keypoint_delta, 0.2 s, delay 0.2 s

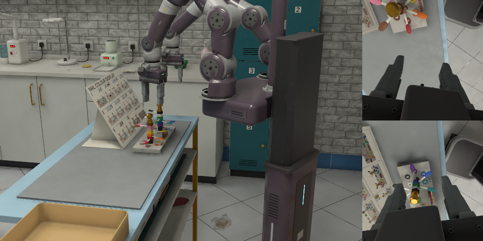R -42 452 1999, 0 100 0, 98 0 -21, 60. L -112 452 1655, -1 100 1, 83 1 -56, 60. Base. Camera 698, 0 31 95, 100 1 0

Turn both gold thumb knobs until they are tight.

done
